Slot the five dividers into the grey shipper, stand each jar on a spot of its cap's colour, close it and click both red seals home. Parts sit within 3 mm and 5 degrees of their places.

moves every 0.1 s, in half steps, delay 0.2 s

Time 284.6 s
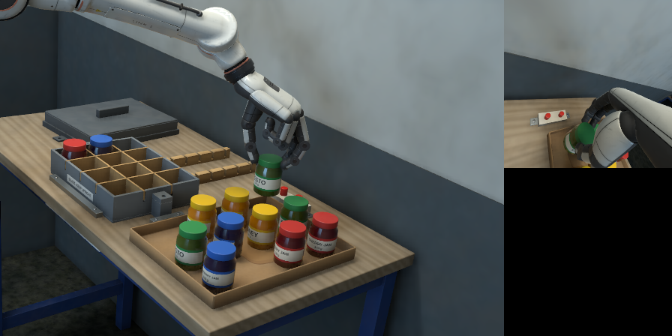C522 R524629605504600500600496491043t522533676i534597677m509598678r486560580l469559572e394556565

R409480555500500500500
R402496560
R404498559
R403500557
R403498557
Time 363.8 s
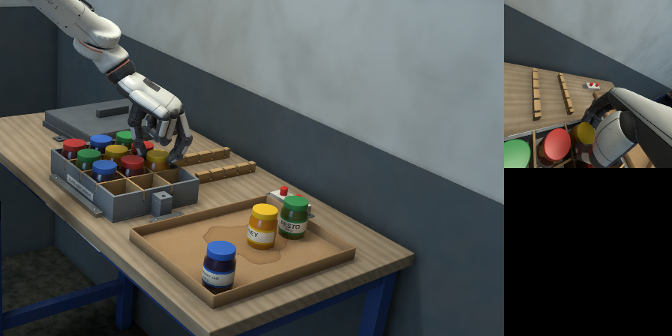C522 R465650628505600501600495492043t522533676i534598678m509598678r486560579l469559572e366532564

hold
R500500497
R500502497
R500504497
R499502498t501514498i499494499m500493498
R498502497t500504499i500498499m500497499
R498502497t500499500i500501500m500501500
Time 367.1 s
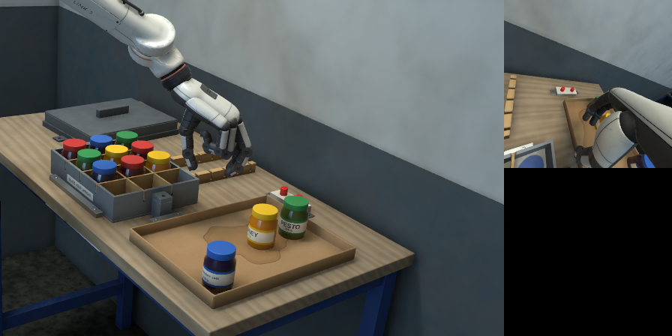C522 R503641593504600501600497492058t521527676i534606678m509607677r486557594l470555584e378534559

R580500423
R575500427
R567500436
R549500452
R531500467
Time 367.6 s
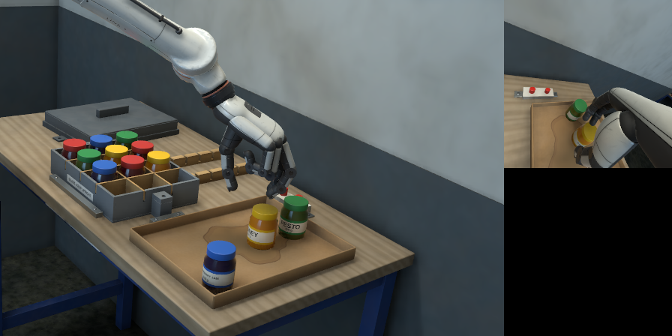C522 R522642576503600500600497492058t521527676i534606678m509607677r486557594l470555584e392540556

R514498485
R504498495
hold
hold
hold
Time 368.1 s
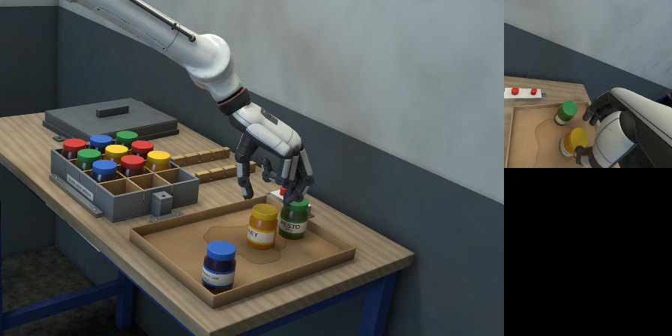C522 R526642571504600500600496492058t521527676i534606678m509607677r486557594l470555584e395542555

R497516500498500501500
R496536501
R496542501
R497530500
R497514500
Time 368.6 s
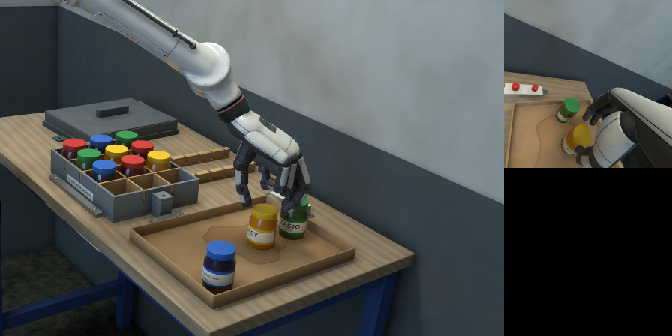C522 R526649571503600499600497492058t521527676i534606678m509607677r486557594l470555584e397543555

R497504500
hold
Rt500502500i500497500m500498500
Rt500504500i500495500m500496500
hold
Rt500503500i500495500m500496500
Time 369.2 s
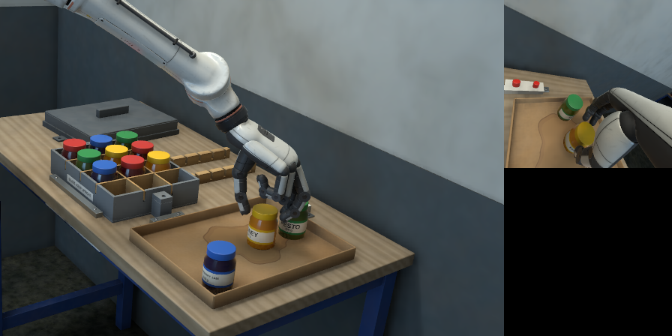C522 R526650571504600499600496492054t521529676i534603678m509605677r486557594l470555584e398544555

Rt500503500i500495500m500496500
Ri500495500m500496500
Rt500498500i499500500m500496500
Rm500496500
Rt500504500i499497500m499500500r500500499
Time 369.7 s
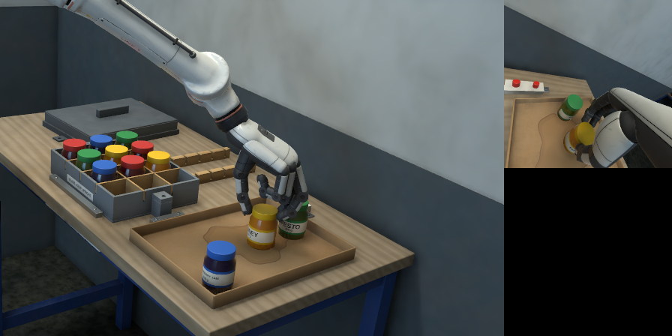C522 R526650571504600499600496492046t521531676i534598678m509599677r486557594l470555584e398544555

Rt501512499i500493499m500497499r500500496l500501497
Rt501519497i499490498m500493498l501500496
Rt501518496m500492497r500500496l501501496
Rt501519496i499489497m500491497r500500496l501501496
Rr500500496
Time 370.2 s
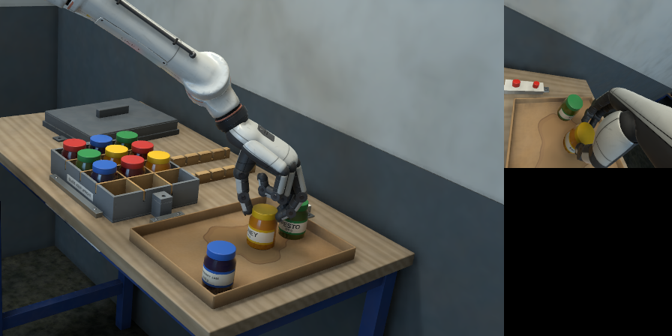C522 R526650571503600499600496492043t521533676i533597678m509598677r486557590l470556581e398544555

Rr500501496l500501497
Rt502519496r500501496l500501497
hold
R497494500r499501496l500501497
R497474500
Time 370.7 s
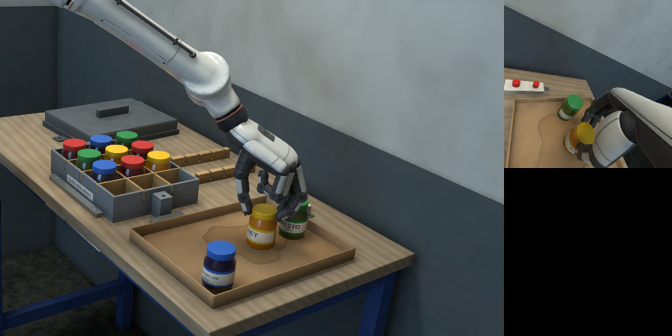C522 R526650571503600499600497492043t521533676i534597678m509598677r487557584l470558575e398544555

R499448498
R499420498r500502498l500501499
R493408500
R478410507
R457422512r499502499
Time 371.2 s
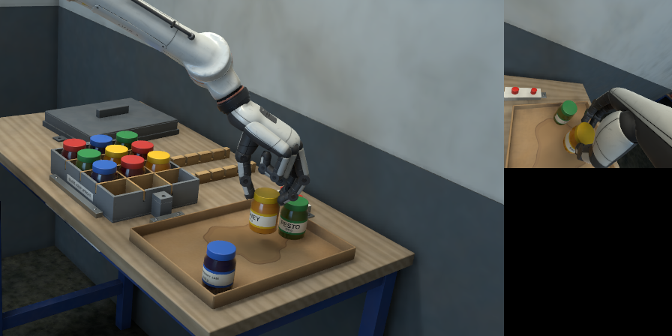C522 R525636571504600499600496492043t521533677i534597678m509597677r486559580l469560573e393540554

R430452520
R411476524
R400492527
R399496528
R397498529
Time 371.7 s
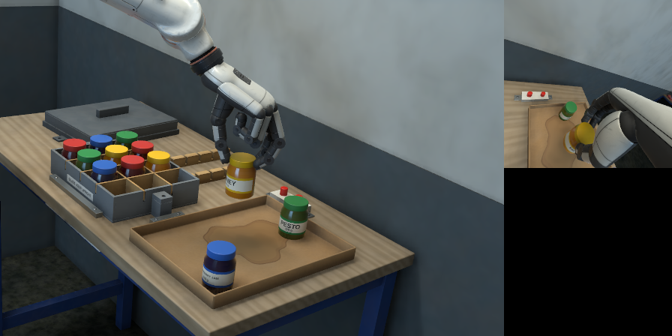C522 R504625577505600499600495492043t521533677i534597678m509597677r485561579l469560573e373533553

R399498528
R396500527
R399500528
R399498528
R399498528
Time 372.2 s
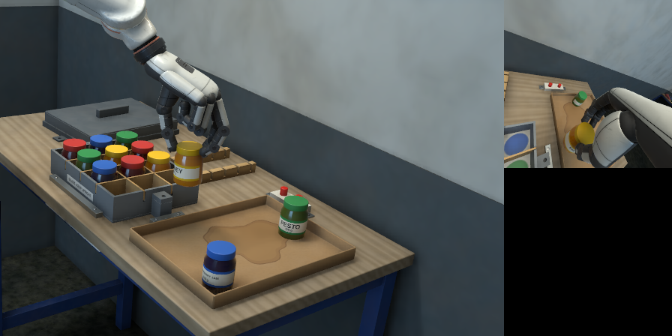C522 R476625585505600500600495492043t521533677i534597678m509597677r485561579l469560573e351529548

R399500528
R403504527
R421520521
R442536516
R467538509t503520496i498489498m499492498
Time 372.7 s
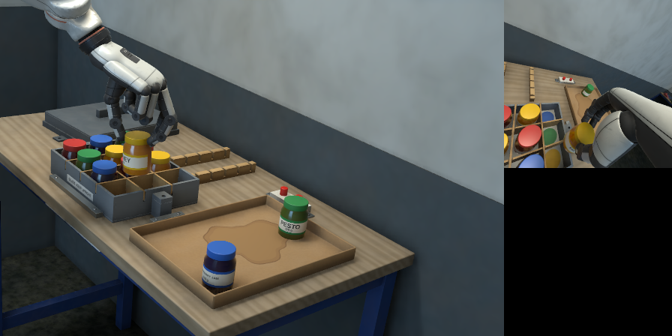C522 R454627591505600500599495492043t521533677i534596678m509597677r485561579l469560573e334531538

R486532505
R498518501501500502500
hold
hold
hold
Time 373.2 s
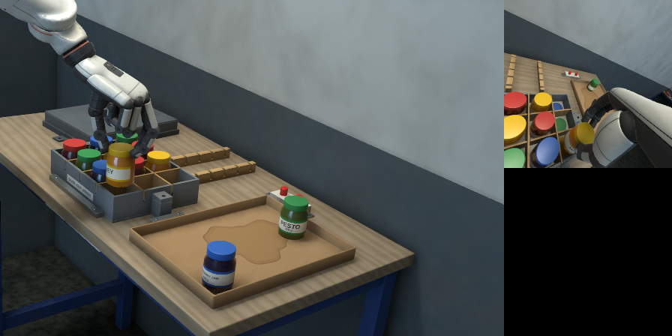C522 R449634592504600500600496492043t522533677i534597678m509597678r485561579l469560573e334531537

hold
hold
hold
R502500499
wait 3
R502516499
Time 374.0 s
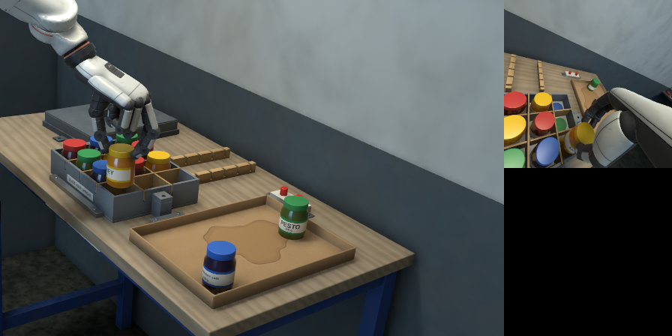C522 R449634592504600500600496492043t522533677i534597678m509597678r485561579l469560573e334531537

R502536499
R502554499
R502558499
R499552498
R500534500
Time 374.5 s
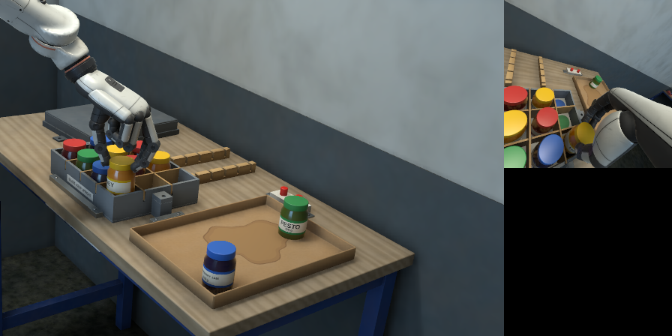C522 R450645592503600500600497492043t522533677i534597678m509597678r485561579l469560573e340530541

R500514500
Rt501519496
hold
R499498498
hold
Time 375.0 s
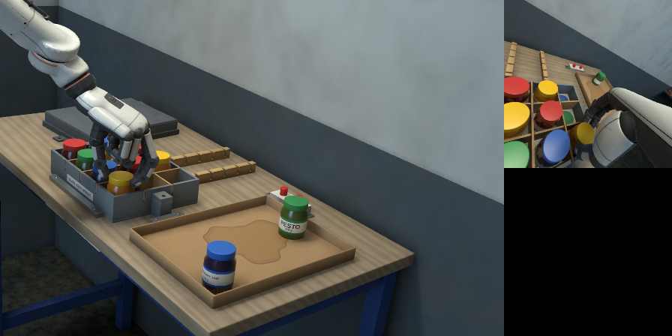C522 R450650592504600500600496492043t522533677i534597678m509597678r485561579l469560573e343530543

hold
R499500498
R499502498
R499504498
R499506498t501515497i499491498m500494498
Rt500505499i500497499m500498499
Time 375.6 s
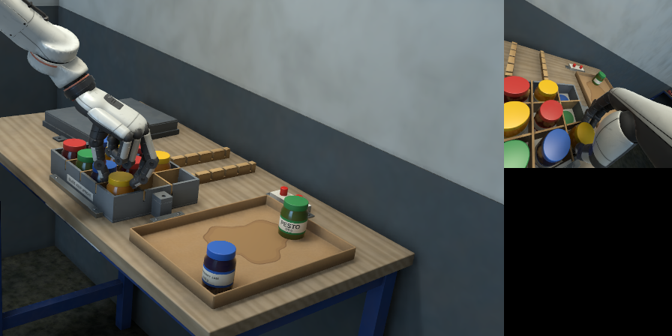C522 R450650592504600500600496492043t521533677i534597678m509597678r485561579l469560573e343530543

Rt500499500i500501500m500501500
Rt500499500i500501500m500501500
Rt500498500i500502500m500502500
Rt500498500i500502500m500502500
Rt500496500i500506500m500505500r500499502l500499502
Rt500498500m500504500l500500504
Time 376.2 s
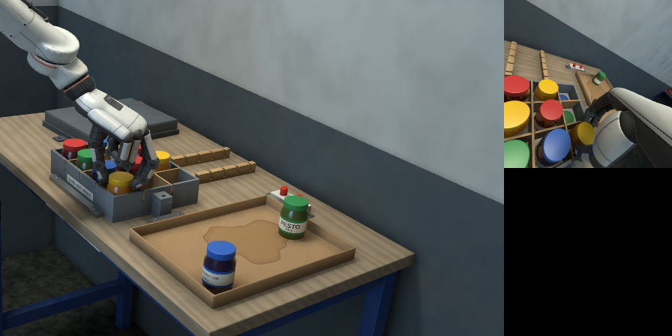C522 R450651592504600500600496492048t521530677i534600678m509600678r485561579l469560573e343530543

Ri500503500r500497508l500498505
Rt500501500r500498506l501497508
Rl502497505
Rr500500503l502498504
Rr500500503l501500502
